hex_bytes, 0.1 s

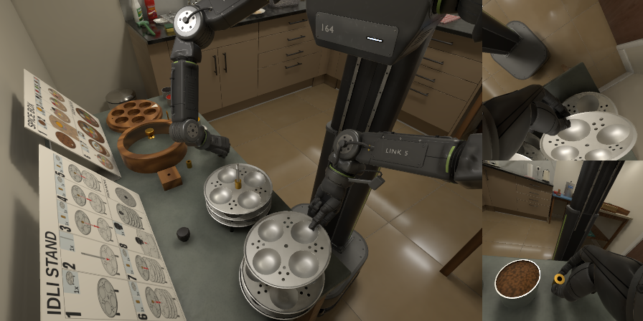R -86 611 734, -4 91 40, 100 0 9, 6, tips 13 25 105, 13 50 106, 5 37 57, -8 33 50, -18 33 45. L 155 529 360, -68 39 -62, -29 -92 -27, 0, tips 11 -33 104, 18 -43 105, 5 -45 103, -8 -32 49, -18 -35 43. Base. Camera 632, -2 67 75, 100 2 0

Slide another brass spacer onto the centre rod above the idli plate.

7FF8057FB800800800FFF80080080080080080080080080080080080080080080080480D7F9800800800FFF800800800800800800800800800800800800800800800800800800
